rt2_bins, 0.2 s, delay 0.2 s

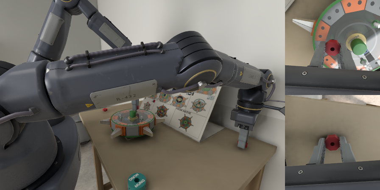R 688 -292 17, 0 0 -100, -96 -26 0, 26. L 434 50 99, 0 0 -100, -67 -75 0, 26. Base. Camera 175 -487 300, 47 85 -24, 87 -49 -2

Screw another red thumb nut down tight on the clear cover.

0 128 128 128 128 128 128 254 127 128 125 128 128 125 254 128 128 128
